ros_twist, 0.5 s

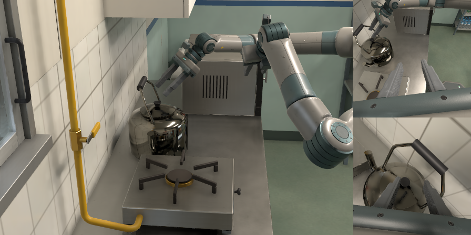R 880 -224 1121, 68 29 -68, 57 -79 24, 58. L 524 123 1328, 14 -76 -64, -97 -25 8, 46. Camera 596 1648 1845, 11 -90 -41, -99 -11 -1

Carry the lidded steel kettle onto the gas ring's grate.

right_twist: {linear: {x: 0.059, y: -0.027, z: 0.060}, angular: {x: -0.77, y: -0.48, z: 0.76}}
right_gripper: {position: 0.058}
left_twist: {linear: {x: 0.230, y: -0.105, z: -0.126}, angular: {x: -0.09, y: 0.07, z: 0.34}}
left_gripper: {position: 0.046}
